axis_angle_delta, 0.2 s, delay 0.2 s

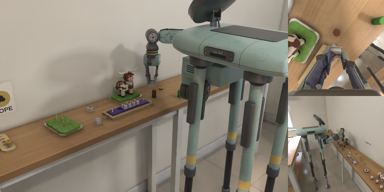R 559 -34 984, 0 0 -100, -81 -58 0, 24. Base. Camera -579 1004 1554, 70 -60 -40, -65 -76 0

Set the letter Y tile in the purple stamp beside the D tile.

position: 0.0 0.0 0.0; gripper: 1.8
base: 0.0 7.4 0.0
